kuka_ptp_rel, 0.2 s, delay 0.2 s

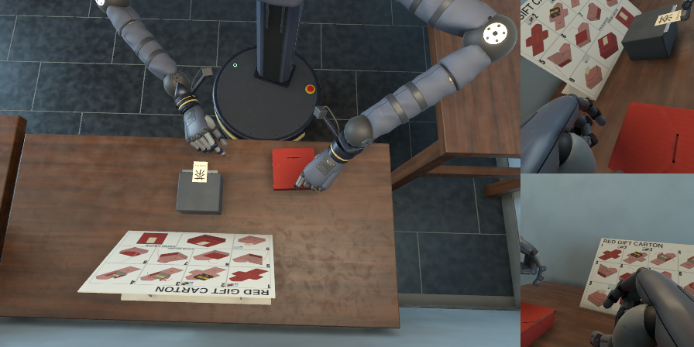R joints 31 37 -67 103 -57 -11 132, 511 31 98, 28 77 -58, 74 21 64, 20, tips 15 22 125, 16 71 126, 6 43 74, -10 40 66, -21 39 60. L joints 98 69 -124 111 65 -27 33, 507 284 94, -1 -8 -100, -91 41 -2, 43, tips 15 -7 119, 15 -86 119, 7 -44 74, -10 -40 66, -22 -39 60. Torso joints 717. Camera 777 234 1075, -23 -8 -97, -33 94 0

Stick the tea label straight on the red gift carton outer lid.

R: PTP_REL {A1 -9.19, A2 -7.47, A3 16.38, A4 -1.72, A5 -2.80, A6 11.14, A7 -9.49}
L: PTP_REL {A1 -0.41, A2 2.00, A3 -0.03, A4 -1.42, A5 15.68, A6 2.89, A7 -21.23}
L: GRIP(42.8)
